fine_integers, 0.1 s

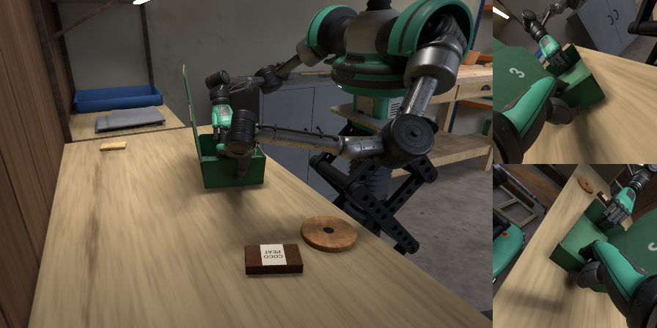R 453 -115 869, -1 -4 -100, 9 99 -4, 4, tips 15 41 123, 20 60 124, 4 60 123, -12 58 121, -28 61 109. L 501 120 878, -3 -20 -98, 17 96 -20, 7, tips 16 -44 121, 21 -65 124, 4 -67 123, -12 -68 121, -27 -72 109. Base. Camera 740 833 1241, -31 -86 -40, -94 34 -1
45271,-11511,86856,-1430,-31310,681,399,1485,4088,12316,2029,6025,12384,371,5950,12287,-1232,5821,12060,-2753,6077,10875,50116,12041,87752,-2721,-30994,3206,714,1566,-4409,12117,2099,-6536,12415,390,-6709,12349,-1235,-6799,12060,-2727,-7223,10917,0,0,0

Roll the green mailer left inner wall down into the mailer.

45289,-11498,86723,-1428,-31308,678,16,1480,5945,11545,2006,4692,11852,410,5383,12010,-1211,5628,11991,-2758,6059,10871,50074,11799,87745,-2751,-30974,3214,0,1763,-6127,11320,2075,-5613,12145,391,-6493,12275,-1237,-6650,12071,-2731,-7218,10917,1,-7,1
